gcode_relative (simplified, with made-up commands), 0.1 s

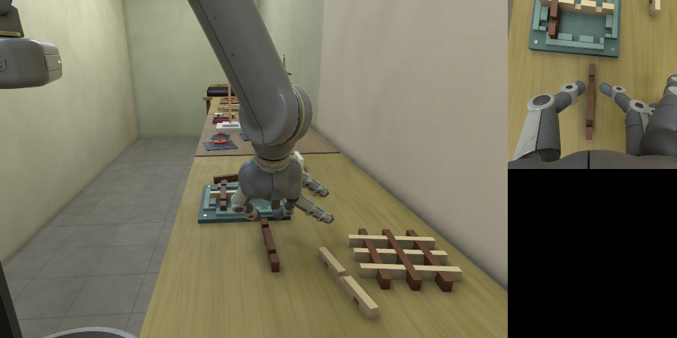R 535 -201 69, 20 51 -83, 96 -29 5, 26, tips 0 -25 176, 30 125 157, 0 24 178, -30 120 161. Camera 275 -768 378, 36 88 -32, 93 -38 0

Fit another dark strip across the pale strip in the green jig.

G91 G1 X0.2 Y-2.3 Z-2.1 A0.2 B0.5 C-1.0 S26.2
